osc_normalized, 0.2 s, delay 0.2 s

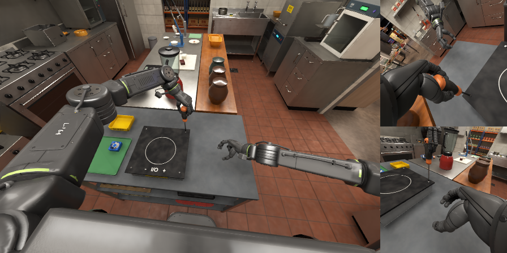R 419 -117 173, -13 51 -85, 97 25 1, 44, tips 12 11 104, 20 67 105, 5 68 105, -8 34 55, -18 33 50. L 585 80 253, 0 1 -100, 29 96 1, 26, tips 14 -18 105, 20 -57 105, 6 -57 105, -9 -36 47, -18 -35 43. Base. Head 6 51. Camera 130 6 721, 62 6 -78, 10 -99 0

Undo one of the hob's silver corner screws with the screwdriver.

[-0.001, 0.003, 0.001, 0.000, 0.000, 0.000, -0.10, 0.000, 0.000, 0.000, 0.000, 0.000, 0.000, 0.000, 0.000, 0.000, 0.000, 0.000, 0.000, 0.000, 0.000, 0.000, -0.007, -0.001, -0.006, 0.008, 0.003, 0.549, 0.73, 0.000, 0.000, 0.000, 0.000, 0.000, 0.000, 0.000, 0.000, 0.000, 0.000, 0.000, 0.000, 0.000, 0.000, 0.000, 0.000, 0.000, 0.000, 0.000, 0.000]
